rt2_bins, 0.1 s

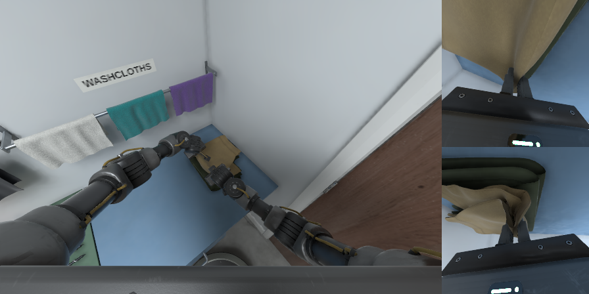R 562 41 877, 56 22 -80, -60 77 -21, 10. L 693 143 877, 44 7 -89, -60 77 -24, 9. Base. Head 0 50. Camera 127 0 1622, 64 0 -77, 0 -100 0

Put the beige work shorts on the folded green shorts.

0 128 128 129 128 128 128 242 128 128 129 125 126 128 246 128 128 128 128 128
